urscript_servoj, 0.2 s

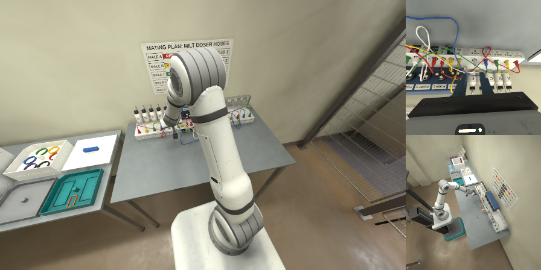R joints -15 27 117 50 -7 -44, 653 135 176, 65 8 -76, -13 99 -1, 28. Torso joints 566. Base. Head -17 47. Camera -1 126 747, 65 -20 -73, -29 -96 0
servoj([-0.2587, 0.4777, 2.0399, 0.8643, -0.1208, -0.7657])
rq_move(189)
set_torso([0.566])
set_base([0.000, 0.000, 0.0000])
set_head([-0.2986, 0.8206])

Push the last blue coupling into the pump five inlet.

servoj([-0.2088, 0.4573, 2.0514, 0.7346, -0.0355, -0.7299])
set_base([0.000, 0.000, -0.0001])
set_head([-0.2985, 0.8177])
